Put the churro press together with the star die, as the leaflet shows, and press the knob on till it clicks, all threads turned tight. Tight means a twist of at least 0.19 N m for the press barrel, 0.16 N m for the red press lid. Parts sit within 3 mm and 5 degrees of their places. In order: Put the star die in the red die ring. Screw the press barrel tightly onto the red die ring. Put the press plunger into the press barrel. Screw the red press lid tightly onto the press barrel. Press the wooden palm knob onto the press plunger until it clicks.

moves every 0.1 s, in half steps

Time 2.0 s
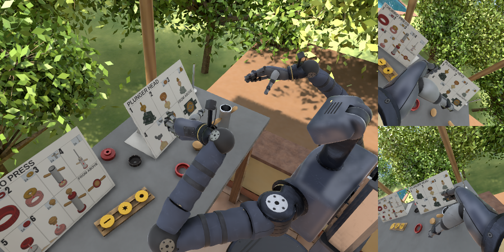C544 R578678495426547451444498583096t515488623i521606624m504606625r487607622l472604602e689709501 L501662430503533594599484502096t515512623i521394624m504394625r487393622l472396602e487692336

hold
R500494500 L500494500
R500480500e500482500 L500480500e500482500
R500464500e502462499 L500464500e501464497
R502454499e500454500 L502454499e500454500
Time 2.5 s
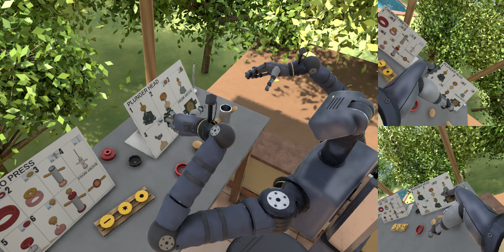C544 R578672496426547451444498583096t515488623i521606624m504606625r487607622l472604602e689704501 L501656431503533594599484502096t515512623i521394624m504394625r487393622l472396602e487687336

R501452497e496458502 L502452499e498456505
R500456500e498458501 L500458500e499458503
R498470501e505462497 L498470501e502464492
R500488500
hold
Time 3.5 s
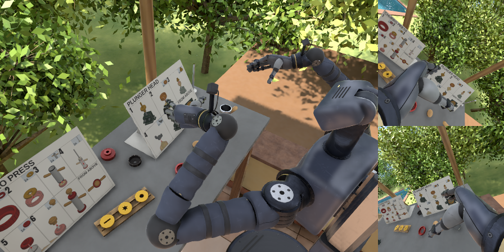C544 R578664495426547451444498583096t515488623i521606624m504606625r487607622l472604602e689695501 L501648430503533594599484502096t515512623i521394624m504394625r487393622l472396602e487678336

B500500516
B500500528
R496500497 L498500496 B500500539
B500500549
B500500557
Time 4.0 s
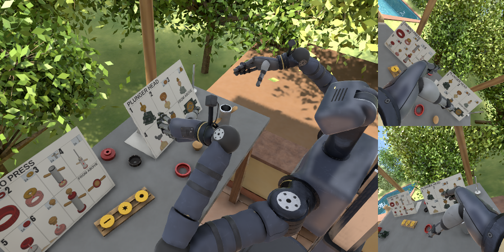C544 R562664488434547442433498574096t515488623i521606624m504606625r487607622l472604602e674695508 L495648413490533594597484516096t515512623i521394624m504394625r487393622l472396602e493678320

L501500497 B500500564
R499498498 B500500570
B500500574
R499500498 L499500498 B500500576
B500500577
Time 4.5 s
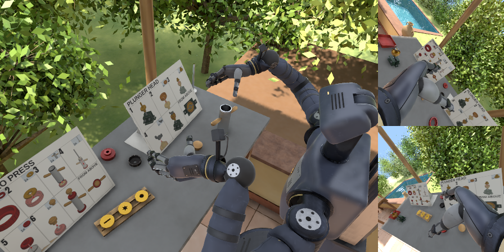C544 R534664467452547426415498553096t515488623i521606624m504606625r487607622l472604602e637695517 L490648377465533588589484542096t515512623i521394624m504394625r487393622l472396602e514678288

B500500576
B500500574
B500500569
B500500563
B500500555
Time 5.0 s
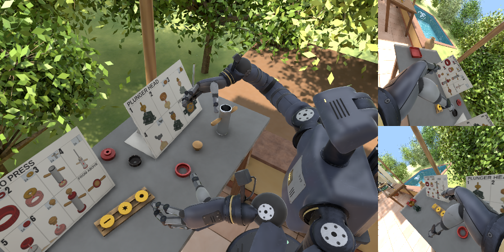C544 R513664441473547416404498529096t515488623i521606624m504606625r487607622l472604602e599695516 L495648342443533575575484564096t515512623i521394624m504394625r487393622l472396602e542678262

B500500547
B500500537
R502500504 B500500526
L499498503 B500500515
R502500504 L498498505 B503500505
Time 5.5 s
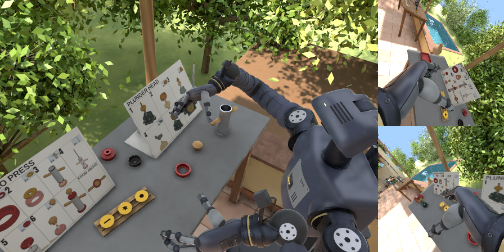C544 R508664429483547413402498519096t515488623i521606624m504606625r487607622l472604602e582695512 L500648329436533569568484572096t515512623i521394624m504394625r487393622l472396602e558678253

B514500500
B529500499
B539500500
B540500500
B532500500
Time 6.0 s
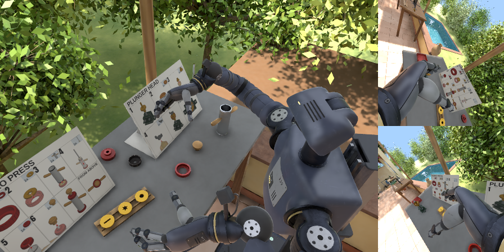C544 R489665431483547413402499519096t515488623i521606624m504606625r487607622l472604602e567695514 L481648331436534569568483572096t515512623i521394624m504394625r487393622l472396602e542678254

B517500500
hold
hold
R504496500
hold
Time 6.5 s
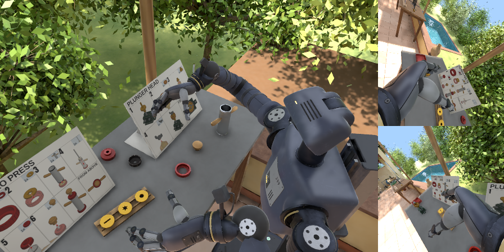C544 R489663431482547413402498519096t515488623i521606624m504606625r487607622l472604602e563695514 L481647331435533569568484572096t515512623i521394624m504394625r487393622l472396602e538678254

hold
hold
hold
hold
hold
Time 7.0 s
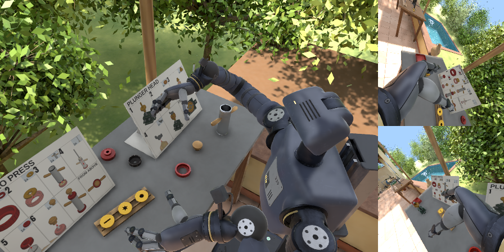C544 R488664431482547413402498519096t515488623i521606624m504606625r487607622l472604602e563695514 L481648331436533569568484572096t515512623i521394624m504394625r487393622l472396602e538678254

hold
Li499500500m500504500
Li498500500m500524497r500516501l500505502
Li496500500m501550480r500543492l502529507
Li495500500m502553456r502561465l506557491
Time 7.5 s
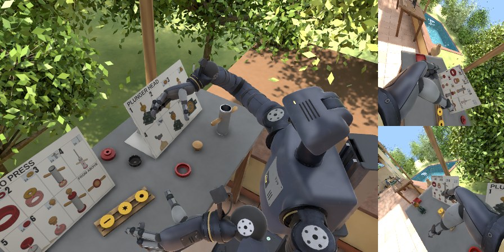C544 R488664431482547413402498519096t515488623i521606624m504606625r487607622l472604602e563695514 L480648331436533569568484572082t515512623i518395624m505436613r487428618l473417609e538678254

Lm502532458r503546448l507557463
Lm501511476l504530455
Lr501503482l500506469
Lm500501495l500500491
Lr500499496l501500496
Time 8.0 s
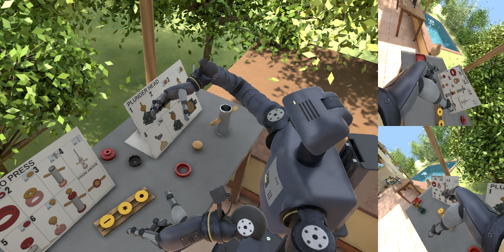C544 R488664431482547413402498519096t515488623i521606624m504606625r487607622l472604602e563695514 L480648331436533569568484572071t515512623i515396624m506456576r490461569l478462562e538678254

hold
Ri501500500m501500500r500484501l500495502 Lr500500498
Ri502500500r500456492l502471507 Lr500500499
Ri502500500m502500500r502439465l506443491
Rr503455448l507443463
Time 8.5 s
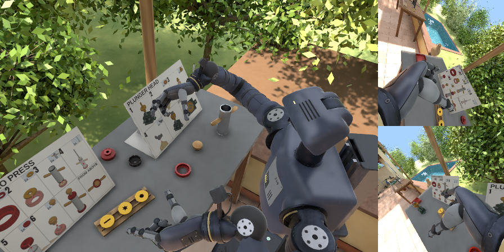C544 R488664431482547413402498519096t515488623i523605624m506606625r489548599l476555602e563695514 L480648331436533569568484572071t515512623i515396624m506457575r490460566l479461560e538678254

Rl504470455
Rl500494469
Rl500500491
Rt500502501i500496501m500498500r500500496l501500496 Lt500498501i500502501
R509506509504500500500t500511501i500486501m500489500 L496512509499500498500t500489501i500511501
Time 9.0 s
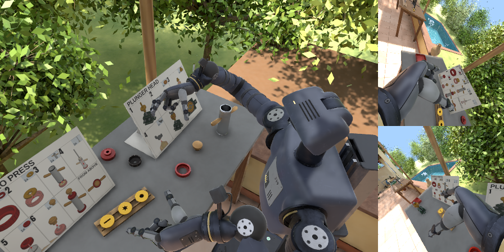C544 R488664431483547413402498519096t515489624i523602625m506605625r490540568l479538561e563695514 L480648331436534569568484572069t515511623i515398625m506457575r490460566l479461560e538678254

R521512521510502497500t500511501m500488500 L490528519495500496500t500488501i500512501
R533522539516502496500t500506500i501496500m500489500 L482546533493502492500t500488501i500504500
R545530553520504496500t500505500i501499500m500495500 L473560542491502491500t500497501i499500500
R547530552522504495500t500507501i500496500r500501499l500500499 L474562544492502493500t500493501i500512501m500500498r500500498l500499498
R542526543520502496500t500503500i500499500 L482554537492500493500t500505498i500502500m500500499r499500500l500499500
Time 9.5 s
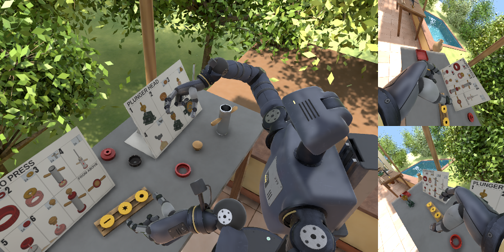C544 R498671443482561423402498521073t515503625i524590626m506592625r490540566l479539559e583685519 L474662341439542567568484572047t515497626i515413626m506456573r490460565l479461559e530682260

R535522535519500497500i500500499e623368492 L484550529493500492500t500502498m500500501r500500501
R539524538520502496500i500501500e606396476 L483554532493502492500m500500501r500500501l500500501
R549530555522504495500l500500501 L477570542491502491500t500499500i500501500
R555538568526506493500 L474582553488502491500t500484501i501517500m500500498r500499498l500500498e466522537
R561542569529506491500 L473586558486502492500t500498500i500499499m501500500r500499500l500501500
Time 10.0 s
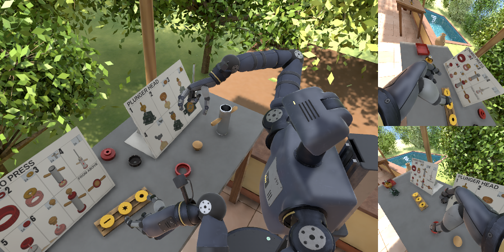C544 R511680458483577439403498525074t515502624i524592626m506592625r490541566l479539560e615658513 L469682352444553564568485572039t515492625i516419626m506456573r490459565l478460559e522687268

R563542568529504491500 L472584557486502492500i500494499m500500501
R559542566529504491500 L471586555485502490500m500500501r500500501
R559540566529504491500 L469584556484504491500
R558540568530504488500 L469584556484504493500e472526552
R556538572530506488500 L472584557484504493500e474524553
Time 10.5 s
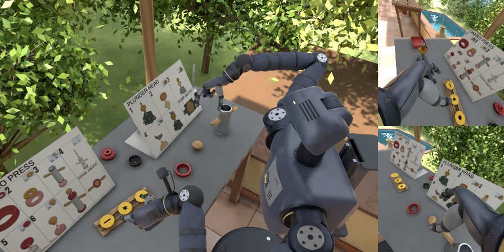C544 R528692478488592463404499528074t515502624i524592626m506592625r490541566l479539560e635654501 L460706368451566557569490572050t515498624i515409625m506457574r490459566l478461560e512696282

R554538573528506489500e548500462 L472584557484504493500e476526556
R556538569528504489500e543532474 L469584556485504494500e479526557
R557540567528504489500e540556482 L469586556484504495500e482526562
R558542564528504489500e540556481 L471582555484504495500e484524562
R556542556526506490500e537552475 L474576553484504495500e487520560
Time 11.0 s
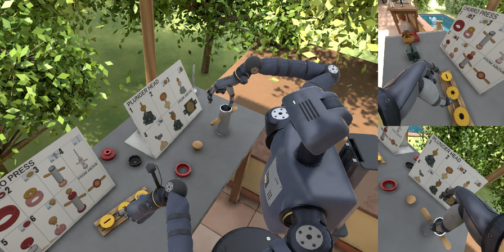C544 R544704498496599488405500533074t515502624i524592626m506592625r490541566l479539560e648663494 L452729383458577547572497570050t515498624i515409625m506457574r490459566l478461560e506703298

R548536542523504492500e529538475 L478566544486504496500e490518553
R534526529517502493500e521514479 L484546529492502498500e494514535
R521516518511502494500e513500486 L488528516495500498500e496508523
R511508508507502496500 L495514507
R504502503 L497506504
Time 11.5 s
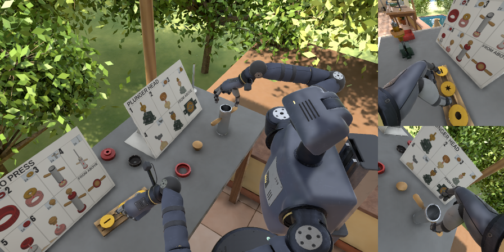C544 R551709504500600500406500535074t515502624i524592626m506592625r490541566l479539560e653668488 L449739389460581543573500569050t515498624i515409625m506457574r490459566l478461560e505706308

hold
R500500500
hold
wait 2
L497516504500502500500t500497500i500502500
L493532508t500494501i500506501m500500499r500500499l501499499
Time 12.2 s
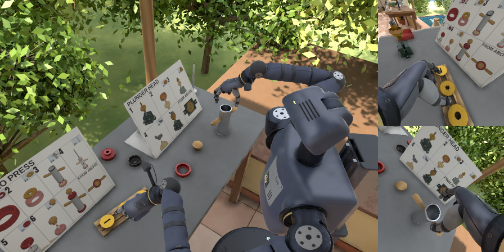C544 R551709504500600500406500535074t515502624i524592626m506592625r490541566l479539560e653668488 L448742390460581543573500568048t515496624i515410625m506457574r490459566l478461560e505707308

L490542510t500496500i500504500m499500500r500501500l501499500
L490542510t500497500i500503500m500500499
L490538510t500494500i500506500m500500498r500500499l500500499e502512512
L493532508t500499500i500502500m501500500r500499500l500501500e501508511
L496516505i500499500m500500501
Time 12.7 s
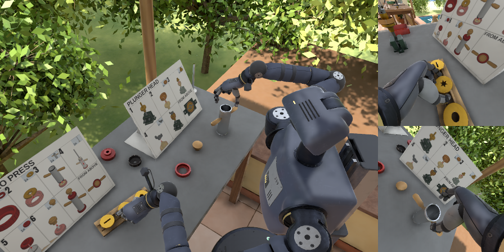C544 R551709504500600500406500535074t515502624i524592626m506592625r490541566l479539560e653668488 L446752392460581543573500568039t515490625i515417626m506457573r490460566l479461559e506711312

L498506501r500500501l500500501
hold
hold
Lt500496500i500504500
Lt500495500i500505500
hold
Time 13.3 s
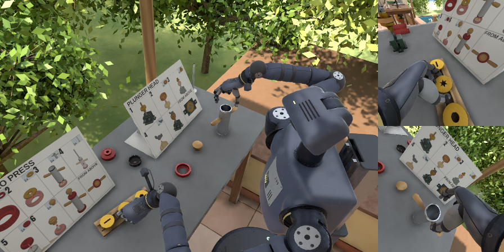C544 R551709504500600500406500535074t515502624i524592626m506592625r490541566l479539560e653668488 L446752392460581543573500568035t515488624i515418626m506456574r490460566l479461560e506711312

Lt500496500i500505500
Li500505500
Lt500497500i499500500
Li500503500r500500499l500500499
Lt500493499i501508499m500500498r500500497l500500498
Lt501490499i502512499m500500497l501500497
Lm500500497r500500497
Lt501488498i501513498m500500497r500500497l501499497
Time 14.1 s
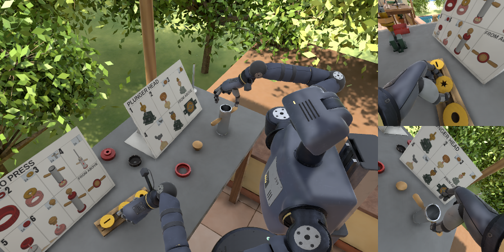C544 R551709504500600500406500535074t515502624i524592626m506592625r490541566l479539560e653668488 L446752392460581543573500568031t515486624i516422626m506456571r490460563l479461557e506711312

Lm500500497r500500497
Lm500500497r500500497l500500498
L500496500t501487499m500500497r500500497l500500498
L504482503
L510468506500504500500m500500497r500499497l500499498
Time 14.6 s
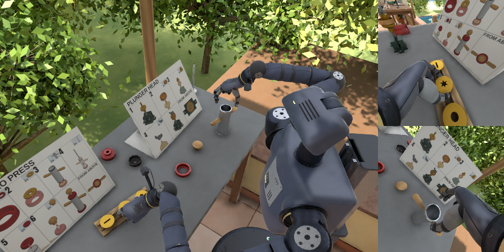C544 R551709504500600500406500535074t515502624i524592626m506592625r490541566l479539560e653668488 L446750393460581543573500568031t515486624i515423625m506456566r491460559l479460553e506711312

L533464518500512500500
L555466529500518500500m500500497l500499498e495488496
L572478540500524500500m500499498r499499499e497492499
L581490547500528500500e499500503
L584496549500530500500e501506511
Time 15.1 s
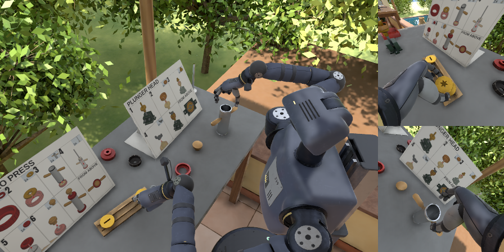C544 R551710504500600500406500535074t515502624i524592626m506592625r490541566l479539560e653668488 L464744403470581550586500551031t515485625i515423625m506455563r490458556l478459551e505709311

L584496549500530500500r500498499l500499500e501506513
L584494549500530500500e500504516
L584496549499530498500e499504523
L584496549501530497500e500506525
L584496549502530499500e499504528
